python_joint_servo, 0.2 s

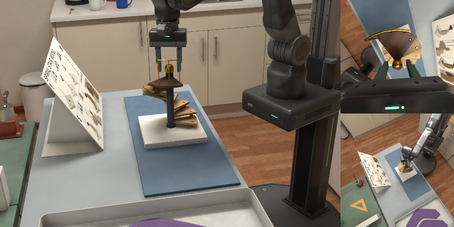R joints -4 30 75 0 75 134, 572 -29 1097, 0 0 -100, 77 -64 0, 50. Torso joints 484. Base. Camera 1287 1057 1572, -49 -75 -44, -83 56 -3
arm.servo_j([-0.070, 0.523, 1.308, 0.003, 1.307, 2.339])
arm.gripper.move(0.050)
torso.move(0.484)
base.move(0.000, 0.000, 0.000)

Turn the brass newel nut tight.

arm.servo_j([-0.071, 0.523, 1.308, 0.002, 1.306, 2.339])
